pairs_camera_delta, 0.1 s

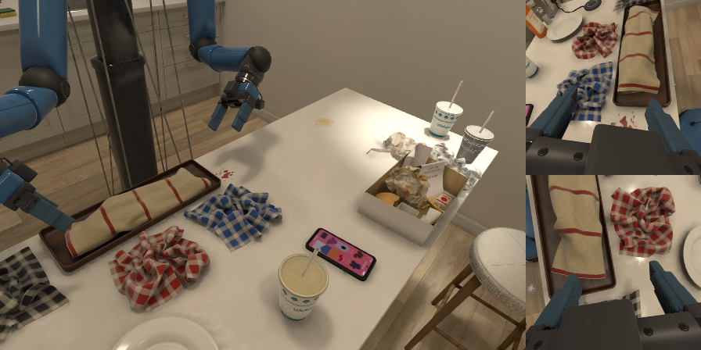R -399 77 654, 47 59 66, 71 19 -68, 94. L -102 -135 920, -40 88 -26, -70 -11 71, 94. Base. Camera 1560, 9 -77 -63

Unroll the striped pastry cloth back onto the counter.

R: position x=-6 y=+21 z=+9 rotation rx=+6.8 ry=+0.4 rz=-2.7 | L: position x=+0 y=+0 z=+0 | base forward=+0 left=+0 turn_left=+0.0
